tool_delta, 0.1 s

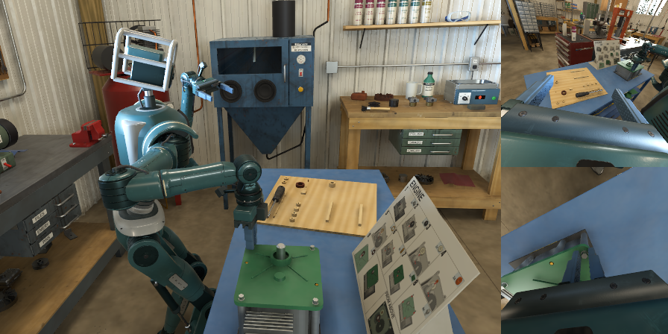R -18 547 841, 2 100 0, 30 -1 95, 16. L -137 291 1577, 72 24 -65, -69 11 -72, 110. Base. Camera 682, -1 37 93, 100 4 0

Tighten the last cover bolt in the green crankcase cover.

R500500500500500499500 L500500500 B500500500
